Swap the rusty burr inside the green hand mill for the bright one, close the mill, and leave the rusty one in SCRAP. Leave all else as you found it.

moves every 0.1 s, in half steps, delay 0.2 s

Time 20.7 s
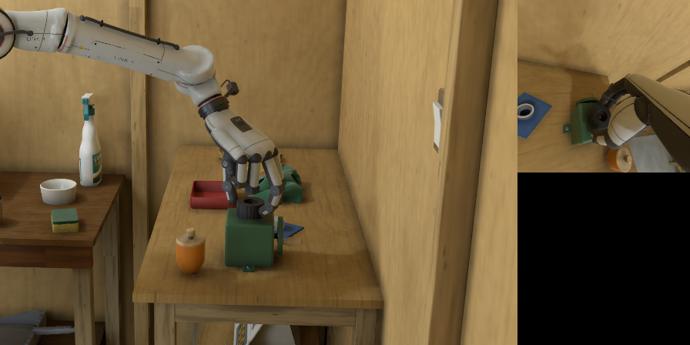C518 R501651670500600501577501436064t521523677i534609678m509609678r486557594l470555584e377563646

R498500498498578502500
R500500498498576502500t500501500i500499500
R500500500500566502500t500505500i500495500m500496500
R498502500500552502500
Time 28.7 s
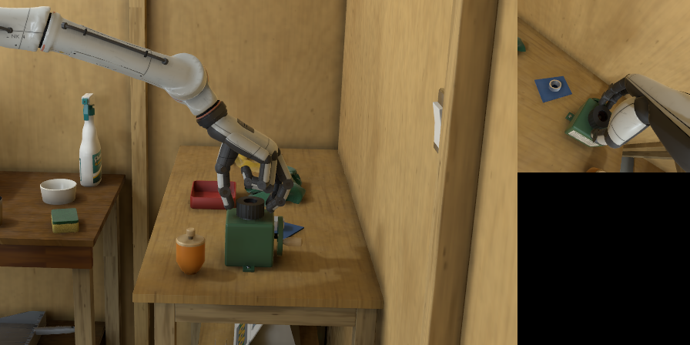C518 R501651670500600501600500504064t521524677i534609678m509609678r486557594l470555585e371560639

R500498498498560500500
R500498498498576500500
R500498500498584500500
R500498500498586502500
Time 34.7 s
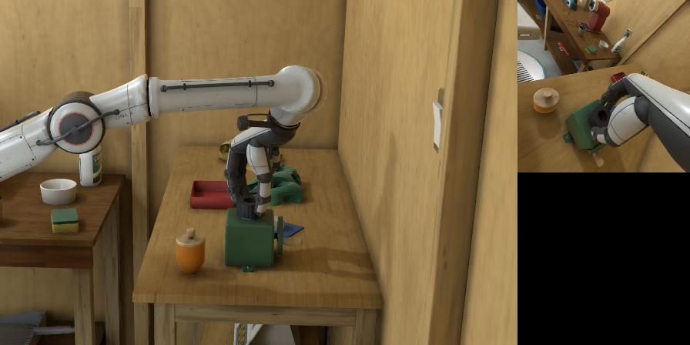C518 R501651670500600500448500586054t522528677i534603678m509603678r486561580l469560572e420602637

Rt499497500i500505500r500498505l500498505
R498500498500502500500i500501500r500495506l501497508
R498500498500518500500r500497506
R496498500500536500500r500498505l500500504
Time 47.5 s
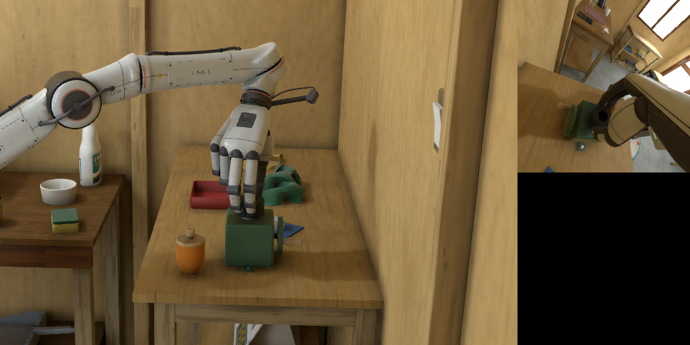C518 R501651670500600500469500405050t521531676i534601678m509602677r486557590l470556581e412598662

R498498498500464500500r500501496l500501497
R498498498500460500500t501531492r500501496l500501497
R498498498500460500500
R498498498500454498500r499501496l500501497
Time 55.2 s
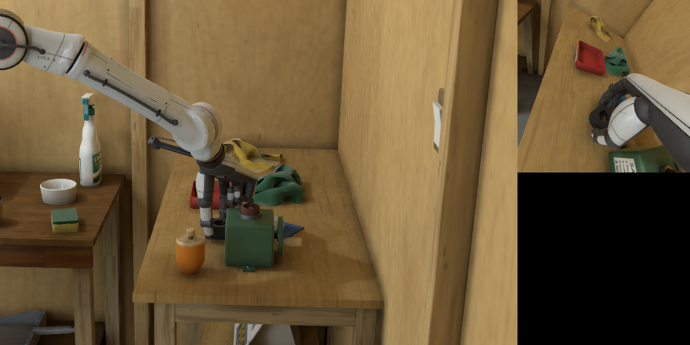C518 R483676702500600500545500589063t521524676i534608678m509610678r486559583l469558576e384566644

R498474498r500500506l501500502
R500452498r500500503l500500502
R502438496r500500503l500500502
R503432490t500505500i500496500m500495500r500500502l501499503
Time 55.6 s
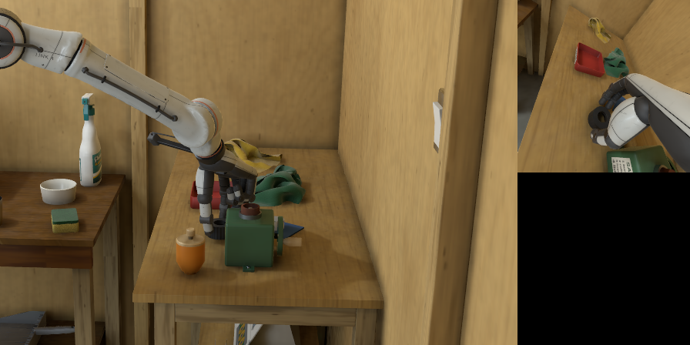C518 R483674702500600500545500589065t521523676i534610678m509610678r486558590l469557581e383565644

R507432480i500498500m500498499r500500501l501499501
R514436471t500501500i500499500m500499500l501499501
R521442461t500501500i500499500m500499500
R527448450t501509499i499495500m500494499r500500498l500501499
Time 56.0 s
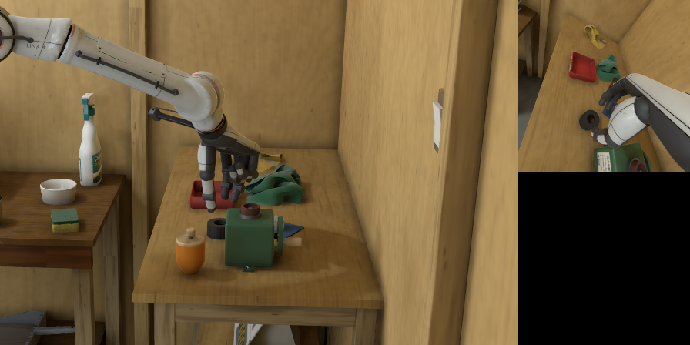C518 R485658699500600500545500589059t521527677i534607678m509607678r486557594l470555584e379563642

R534454438t500502500i500497500m500497500r499500500l500500501
R539462430t500507499i500496499m500496499r500500499l500500499
R541470425t499496500i500501500m500502500r500500501l500500501
R541482425m500501500
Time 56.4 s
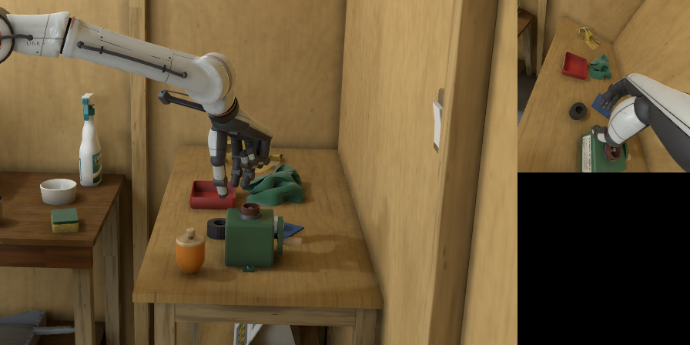C518 R492648687500600501545500589051t522531676i533604678m509604677r486557593l470555584e380564639

R534498436i500502501m500502501
R525512454t500503501i500496501m500496501
R514524475i500495500
R503530490m500495500
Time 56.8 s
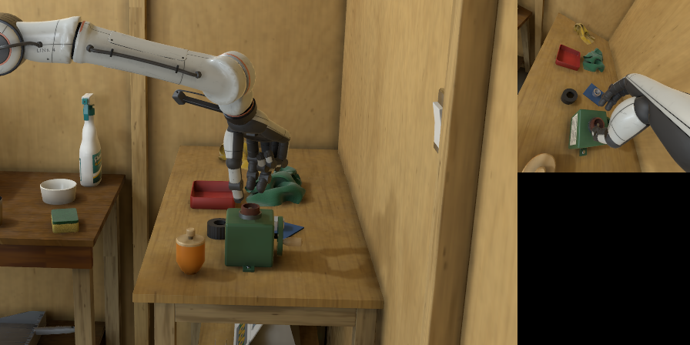C518 R499645674500600501545499590055t521528676i533605678m509605677r486557594l469556585e387567635

R498528498t500505499i500497499m500497499l501500500
R498520500t500501500i500499500m500499500
R498510500
hold
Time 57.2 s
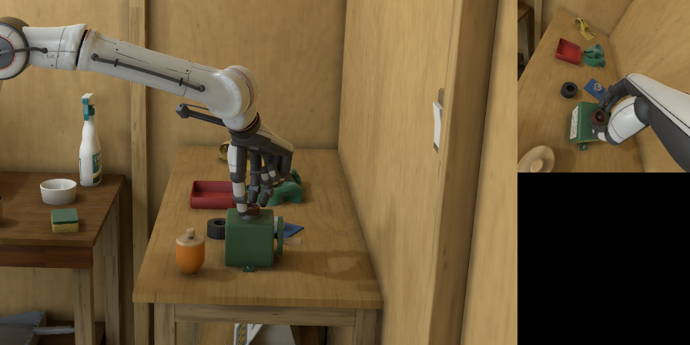C518 R501651670500600500545500589044t521534676i533599678m509599678r486557594l470556585e389568634

hold
Rt500505500i500496500m500495500
Rt500511500i500490500m500490500
R498498500t500513500i500488500m500488500
Rt500504499i500498499m500498499
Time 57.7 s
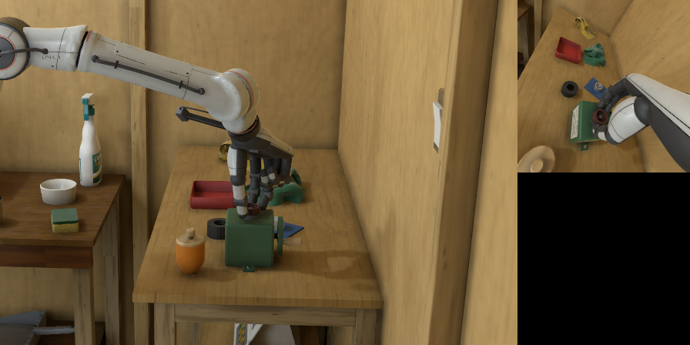C518 R501652670500600500545500589040t521536677i533597678m509597678r486557594l470556585e389568634

Rt502510497i499497498m500496497r500500497l500500497
Rt502519494i499493497m500492495r500500496l501500496
Rt503521494i499490498m500490496r500500496
Rt502521494i499489497m500488496r500500496l501501496
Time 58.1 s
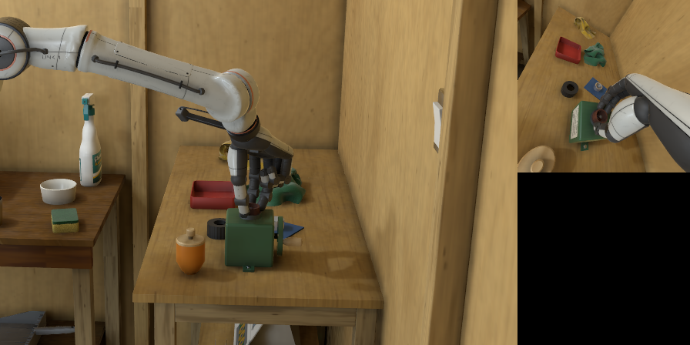C518 R501653670500600500545500589031t521541677i533593678m509594678r486557592l470556583e389568634

Rr500500496
Rr500501496l501501497
Rr500501496l500501497
R498494500
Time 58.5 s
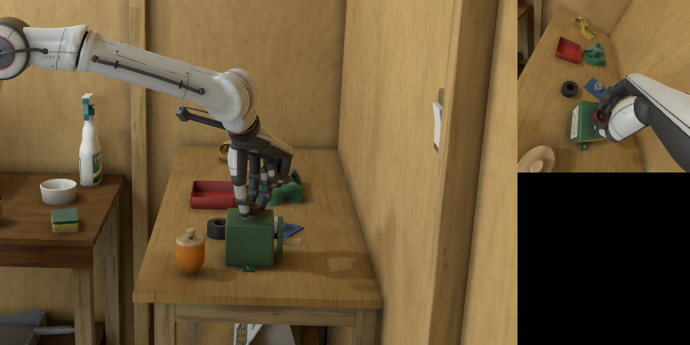C518 R501652670500600500545500589030t521542676i534592678m509594678r486557588l470557579e389568634

R498484500t503521494m499488495r499501496l500501497
R498472500
R498460502r499501497l500501497
R495464508
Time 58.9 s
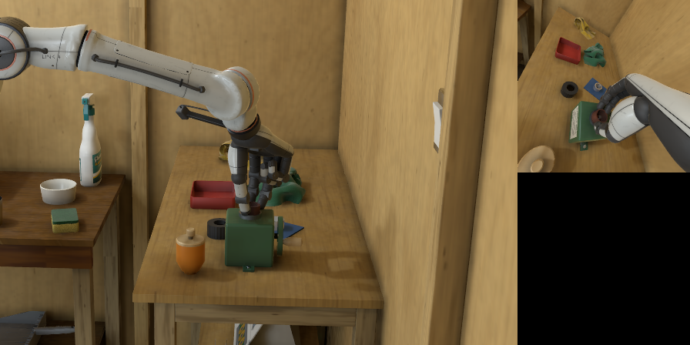C518 R501652670500600500545500589029t520542676i534592678m509592678r486558583l470558575e389568634

R491470521t503521494r500502498l500501498
R485478537
R482486553
R477496569m500491497r500502499
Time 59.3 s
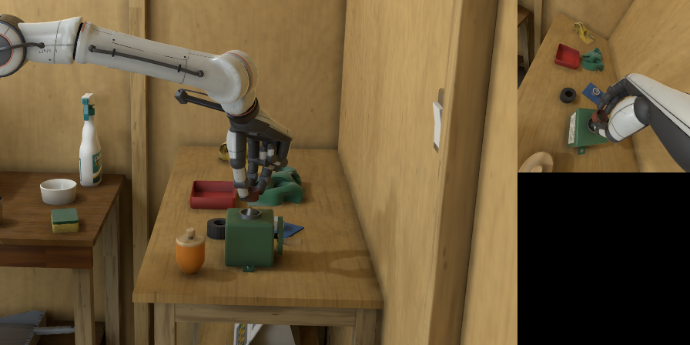C518 R500644673500600500545500589029t521542676i534592678m509592677r486559580l469559573e387567635

R472502582
R470506592
R467510596
R467516598
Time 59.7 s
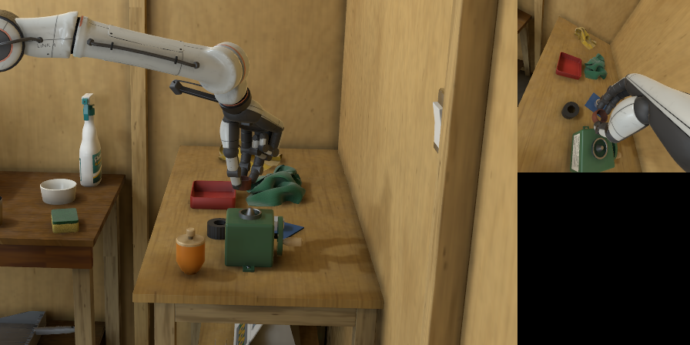C518 R495644690500600500545500589029t521542676i534592678m509592677r486561579l469559572e385566639

R467518598
R468520594
R468520594
R470522594
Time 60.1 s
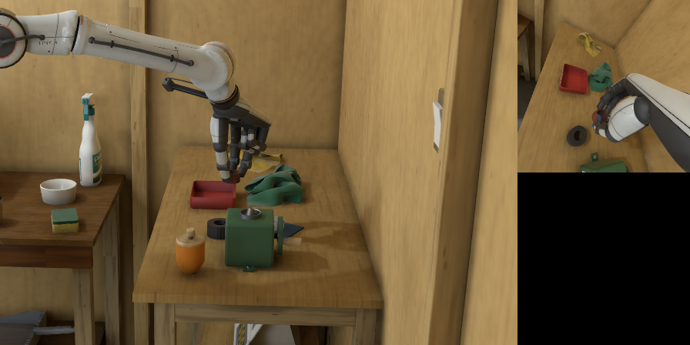C518 R489648712499600499545501589029t521542676i534592678m509592677r486561579l469559572e383566646

R469524596
R470526592
R470530592
R472532590
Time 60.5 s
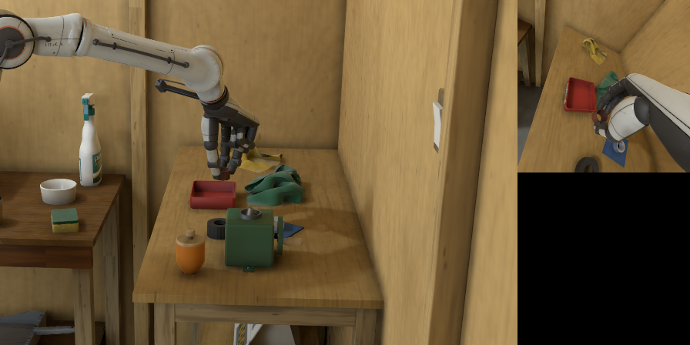C518 R483653734499600499545501589029t521542676i534592678m509592677r486561579l469559572e383567653

R475532578
R478530563
R487526537
R495518516
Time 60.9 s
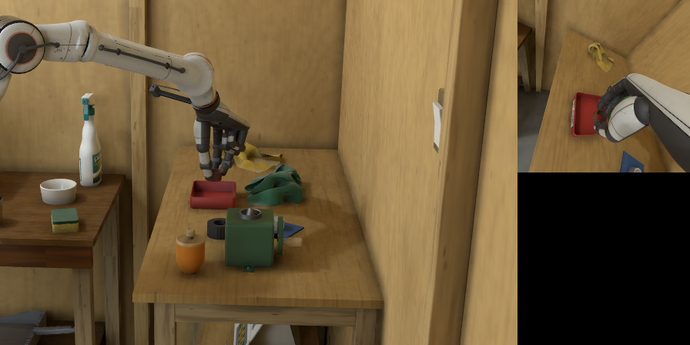C518 R478660751499600499545501589029t521542676i534592678m509592677r486561579l469559572e385571662

R498506504
hold
hold
hold
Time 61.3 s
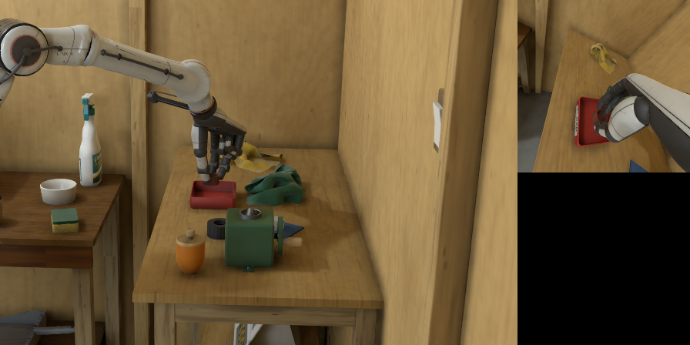C518 R476665757500600500545500589029t521542676i534592678m509592677r486561579l469559572e385573665

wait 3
R500496496
hold
hold
R498498498
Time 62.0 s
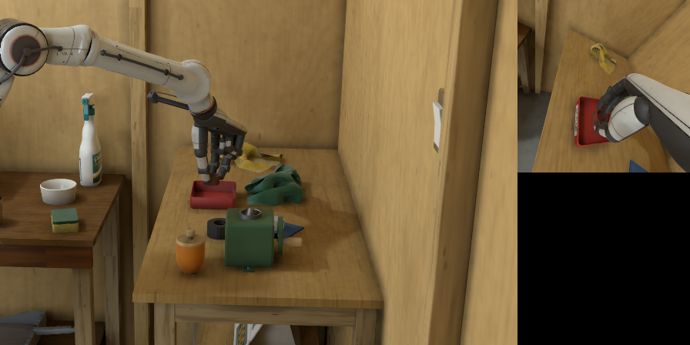C518 R476665756500600500545500589029t521542676i534592678m509592677r486561579l469559572e385573664

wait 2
R500510498
R500528500
R500538500
R500536498
R498526498
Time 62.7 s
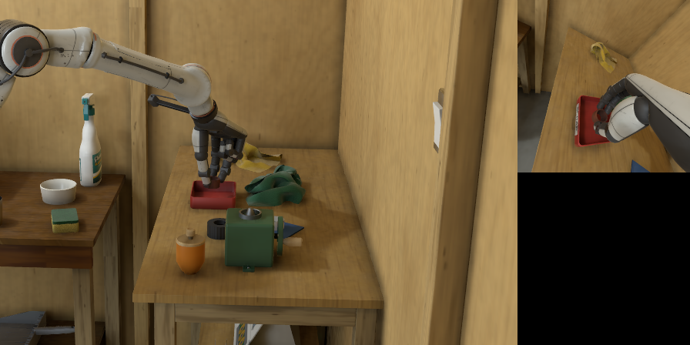C518 R476667757500600500545500589029t521542676i534592678m509592677r486561579l469559572e386574665

R498520498t503518495i498490497m500492497
R498510498t501507498i499496499m500497499
Rt500499500i500501500m500501500
hold
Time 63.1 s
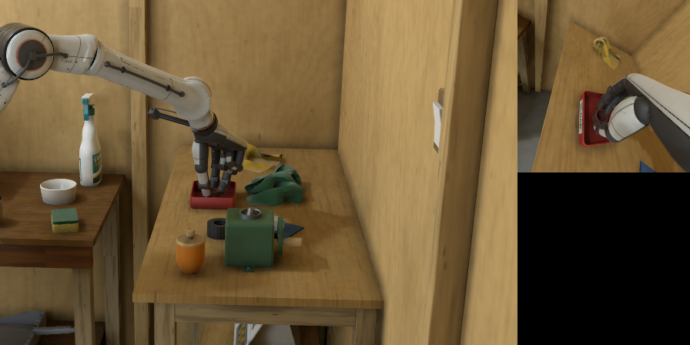C518 R476675757500600500545500589029t521542676i534592678m509592677r486561579l469559572e388575666

Rt500499500i500502500m500502500
Rt500499500i500502500m500502500
Rt500495500i500505500m500505500r500500501l500500501
Rt500495500r500499502l500499502
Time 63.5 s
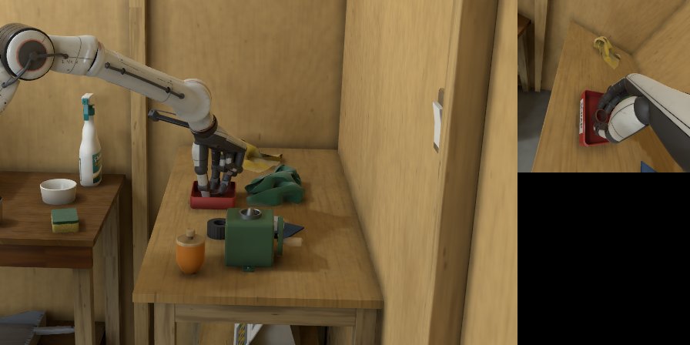C518 R476675757500600500545500589033t521539677i534594678m509593677r486561579l469559572e388575666

Ri500502500r500497509l501497507
Rr500498506l502496507
Rr500498509l501498507
Rr500499507l501499505
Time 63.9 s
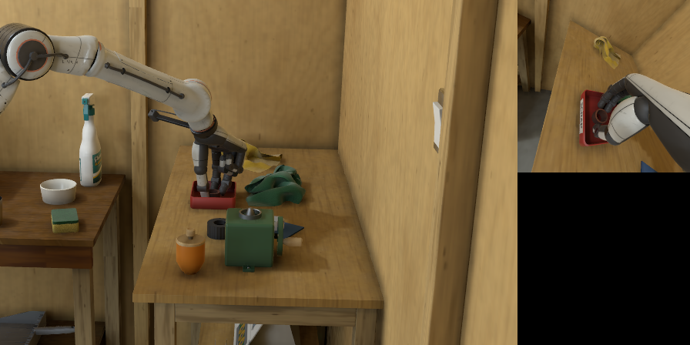C518 R476675757500600500545500589042t521535677i534599678m509598678r486560582l469558575e388575666

Rr500498505l500501504
Rr500500503l500500503
hold
Rt500498500i500502500m500502500
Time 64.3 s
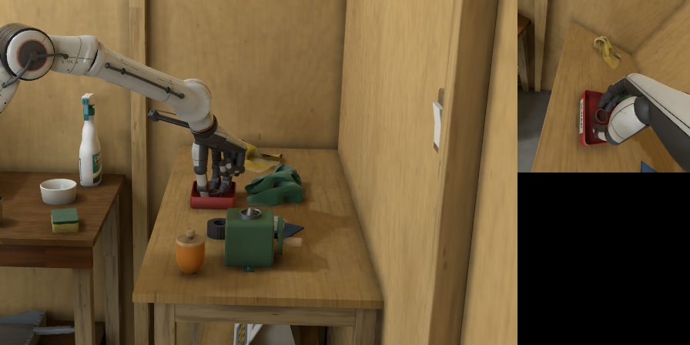C518 R476675757500600500545500589042t521534676i534598678m509598678r486557592l470556583e388575666

R498484498
R498468498t500499500
R500456496
R502456494t500498500i500502500m500502500
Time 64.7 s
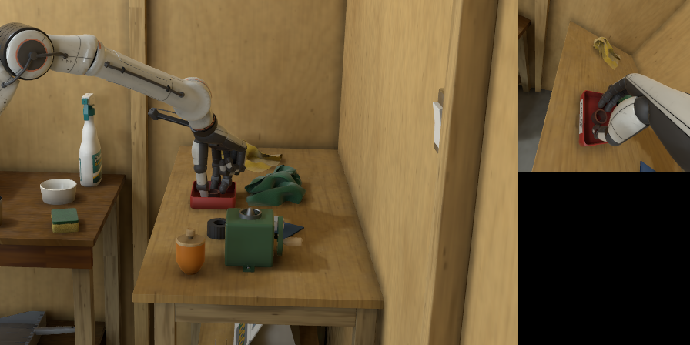C518 R476675757500600500545500589045t521533676i534600678m509600678r486557594l469556584e388575666

R511460487t500495500i500505500m500505500
R518466477
R531478462
R543484451
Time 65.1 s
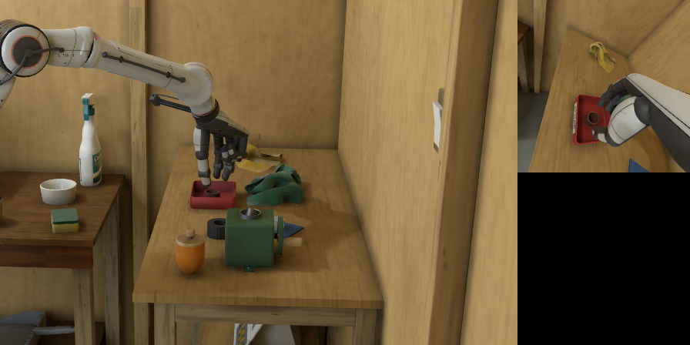C518 R478665755500600500545500589052t521530676i534603678m509603678r486557594l469556584e386573664

R552492439
R561498428
R565504424
R565508424
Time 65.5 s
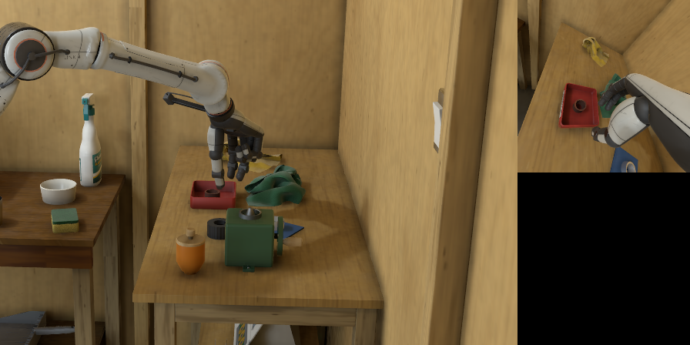C518 R487662745500600500545500590055t521528676i534605678m509605678r486557594l469556584e390574661

R565510424
R565512424
R563514428
R557514434
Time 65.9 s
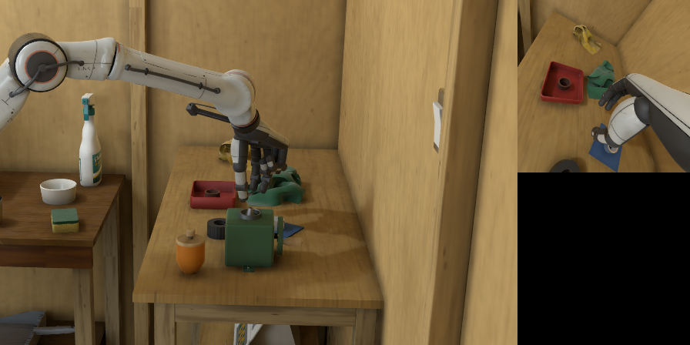C518 R503665727500600500544500590056t521528676i534605678m509605678r486557594l469556584e398578656

R544510449
R528508464
R513504483
hold
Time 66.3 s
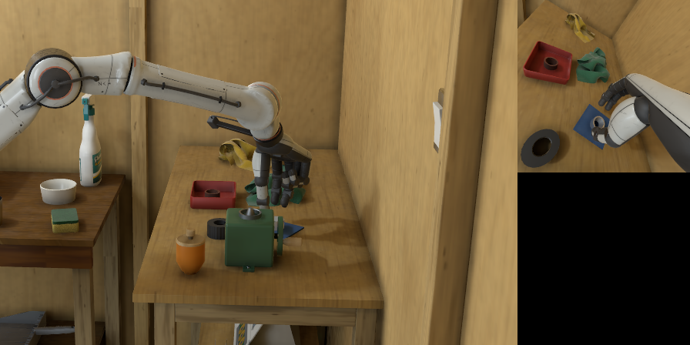C518 R514668714499600501545500590056t521528676i534605678m509605678r486557594l469556584e406585652

hold
hold
R498498498
hold
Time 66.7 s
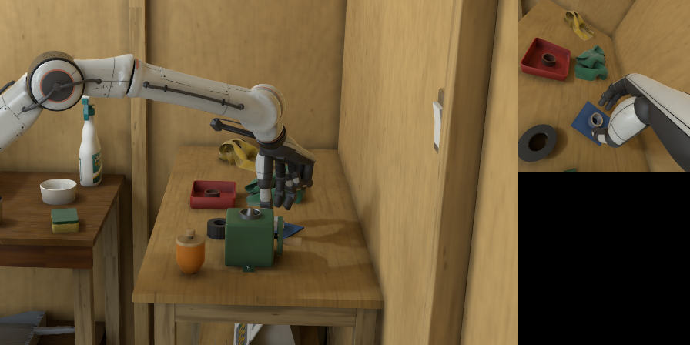C518 R515668713500600500545500589056t521528676i534605678m509605678r486557594l469556584e407586651

hold
R500512498t500503500i500499500m500499500
R500528498t500505500i500496500m500496500
R500532498
R500524498i500496500m500496500
R498512498t501505500i499499500r500500499
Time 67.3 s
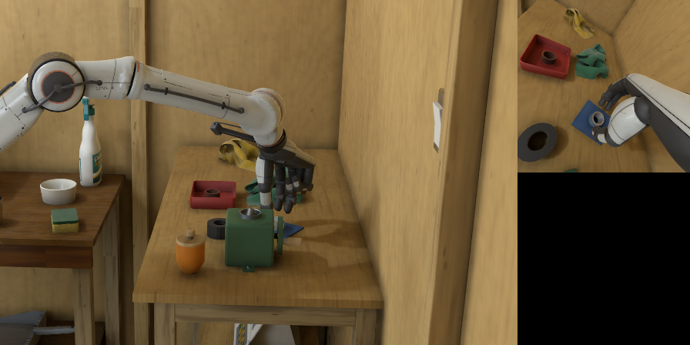C518 R515672712500600500545500589052t521530676i534604678m509604678r486557594l469556584e408587651

Rt500501500i500499500r499500500
R498496498500500498500t501505499i499498500m500498500r500500499
Rt501510498i499494499m500494499r500500496l501501496
Rt500503500i500496500m500496500r500500501l501500500
